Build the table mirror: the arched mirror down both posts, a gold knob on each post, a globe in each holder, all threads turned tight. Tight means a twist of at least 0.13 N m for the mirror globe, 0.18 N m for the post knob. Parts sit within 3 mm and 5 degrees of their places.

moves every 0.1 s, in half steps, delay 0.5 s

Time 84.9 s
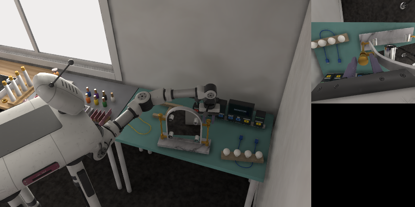C541 R555795541500600500400500494037e466750542

R500500500500370500500
R500498500502370501500
R500500500500370500500
R501500498500370500500
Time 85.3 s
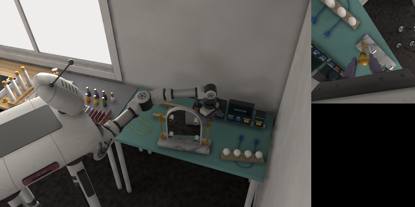C541 R555795541500600500442500418037e466749542

R499502502500370500500
R500500500502372501500
R500498500503372500500
R500498500501370498500
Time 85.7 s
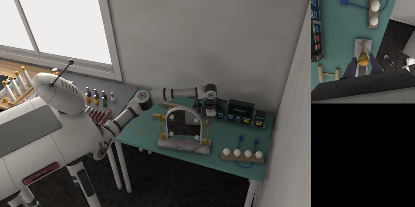C541 R555795541500600500516500401037e466748541

R500500500500370500500
R499502502500370500500
R500500500500370500500
R500500500500370500500
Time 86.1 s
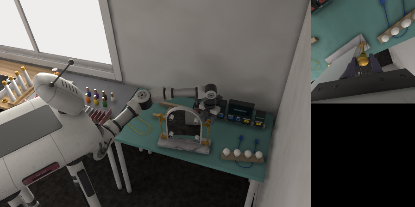C541 R556795541500600501592501460037e466746540

R500500500500396500492
R500500500500444500500
hold
R500498500500498500500
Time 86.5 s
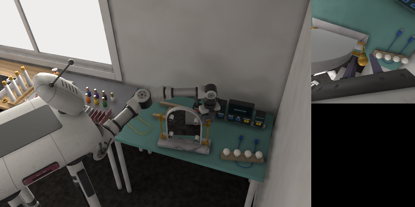C541 R555795541500600501589500546037e466743540

hold
R500500500500500500492
hold
hold
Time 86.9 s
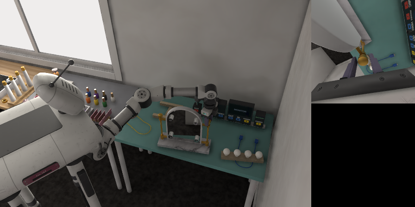C541 R555795541500600500558500581037e466742539

R500500500500528500500
R500500500500574500492
R500500500500612500500
R500500500500628500500
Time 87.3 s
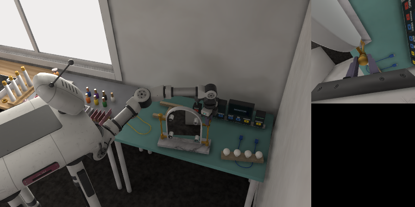C541 R555795541500600500558500582026e466742539

R500500500500630500500
R500500500500630500500
R500500500500630500500
R500500500500630500500
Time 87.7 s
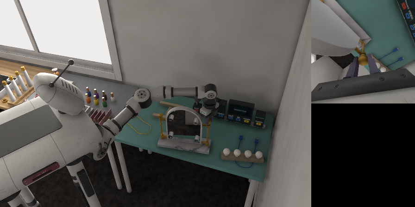C541 R555795541500600501586500551026e466743540

R500500500499630502500
R500500500499630502500
R500500500500630500500
R500500500500630500500
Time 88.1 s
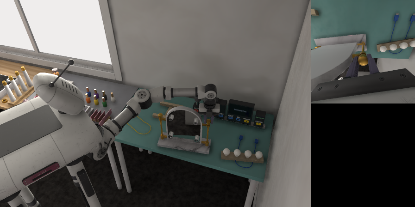C541 R555795541500600501594500465026e466745541

R500500500500630500500
R500500500500630500500
R500500500500630500500
R500500500499630502500
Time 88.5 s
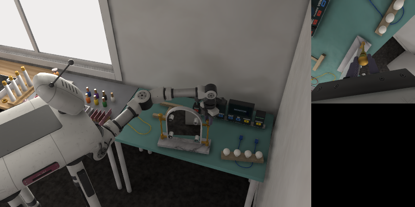C541 R555795541500600500542501409026e466747541

R501500498499630502500
R501500498499630502500
R500500500500630500500
R500500500500630500500
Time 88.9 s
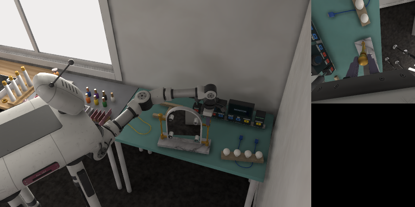C541 R555795541500600501446501416026e466749542

R500500500499630502500
R501500498499630502500
R501500498500630500500
R501500498500630500500
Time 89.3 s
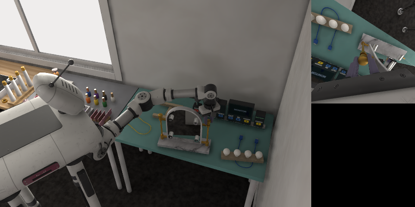C541 R555795541500600501401500488026e466751542

R500500500500604500511
R500500500500556500500
R500500500500518500500
hold
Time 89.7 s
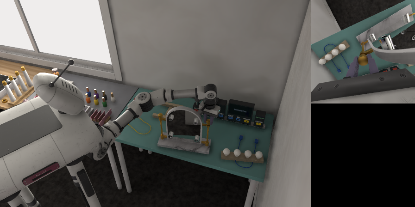C541 R555795541500600500428500570025e467752542

hold
hold
R500500500500472500500
R500500500500426500500
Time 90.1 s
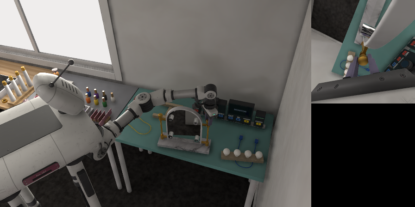C541 R555795541500600501468500595034e467752542

R500500500500388500500
R500500500500372500500
R500500500500370500500
R500500500500370500500
R500500500500370500500
